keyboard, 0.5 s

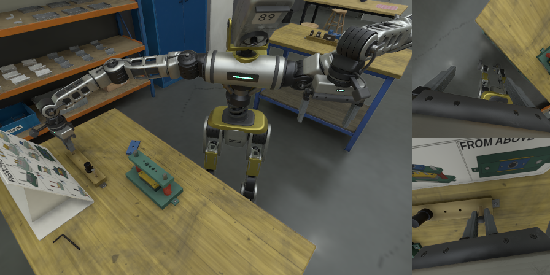R -586 715 718, 1 100 0, -83 0 56, 15. L 331 387 508, 0 100 0, -98 0 18, 110. Base. Camera 776, 1 67 74, 100 -1 0

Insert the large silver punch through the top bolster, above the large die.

R> d10 f5 s9 x15
